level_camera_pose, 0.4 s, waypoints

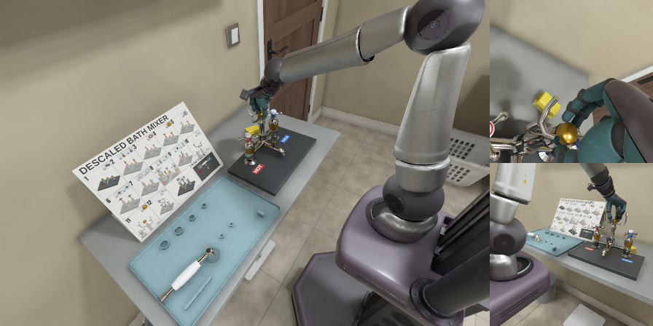R 20 478 740, 10 99 10, -50 -4 87, 28, tips 14 26 124, 23 69 125, 7 69 125, -10 40 62, -22 39 56. Base. Camera 1504, -6 71 71, 100 9 0
R505619435510599510450496587028t500500500i500500500m500500500r500500500l500500500 B500500500

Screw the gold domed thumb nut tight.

R505619435501599515408495538028t499501500m500501500r500500503l501500502
